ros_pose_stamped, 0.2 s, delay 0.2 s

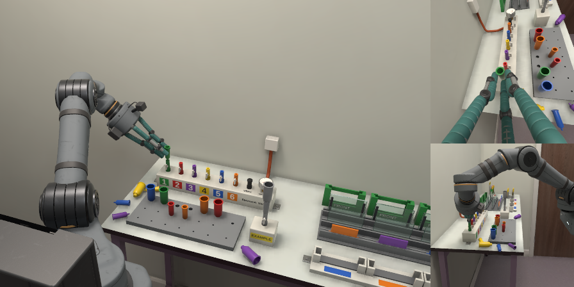R 640 118 948, 19 -72 -67, -75 -54 37, 20. Base. Camera -390 -394 1641, 82 27 -50, 32 -95 2
pose: {position: {x: 0.6404, y: 0.1178, z: 0.9479}, orientation: {x: 0.844, y: -0.352, z: 0.244, w: 0.322}}
gripper: {position: 0.0199}
base: {forward: 0.0000, left: 0.0000, turn_left: 0.000}

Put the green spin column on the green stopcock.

pose: {position: {x: 0.6406, y: 0.1178, z: 0.9425}, orientation: {x: 0.844, y: -0.353, z: 0.244, w: 0.321}}
gripper: {position: 0.0075}
